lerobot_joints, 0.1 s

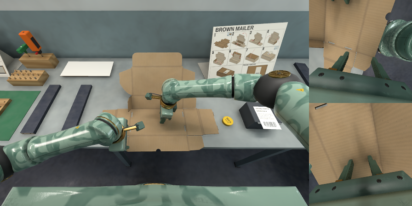R joints 77 17 -108 82 95 -68 0, 448 -38 16, 0 14 -99, 100 -2 0, 43. L joints 34 38 -69 129 66 -113 24, 323 116 63, 25 -9 -96, -97 -3 -25, 68. Torso joints 375. Base. Head 0 55. Camera 123 0 601, 57 0 -82, 0 -100 0
{"right_j1.pos": 76.5, "right_j2.pos": 16.7, "right_j3.pos": -107.6, "right_j4.pos": 82.0, "right_j5.pos": 95.4, "right_j6.pos": -68.0, "right_j7.pos": 0.0, "right_grip.pos": 39, "left_j1.pos": 34.5, "left_j2.pos": 37.6, "left_j3.pos": -68.5, "left_j4.pos": 129.3, "left_j5.pos": 65.9, "left_j6.pos": -113.3, "left_j7.pos": 24.0, "left_grip.pos": 61, "t1.pos": 375.0, "forward.pos": 0.0, "left.pos": 0.0, "turn_left.pos": 0.0, "pan.pos": -0.1, "tilt.pos": 55.1}

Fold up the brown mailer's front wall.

{"right_j1.pos": 75.4, "right_j2.pos": 16.3, "right_j3.pos": -107.6, "right_j4.pos": 80.7, "right_j5.pos": 94.7, "right_j6.pos": -66.9, "right_j7.pos": -0.9, "right_grip.pos": 40, "left_j1.pos": 32.2, "left_j2.pos": 29.3, "left_j3.pos": -75.3, "left_j4.pos": 126.8, "left_j5.pos": 58.9, "left_j6.pos": -124.0, "left_j7.pos": 33.4, "left_grip.pos": 61, "t1.pos": 374.4, "forward.pos": 0.0, "left.pos": 0.0, "turn_left.pos": 0.0, "pan.pos": 0.0, "tilt.pos": 55.0}
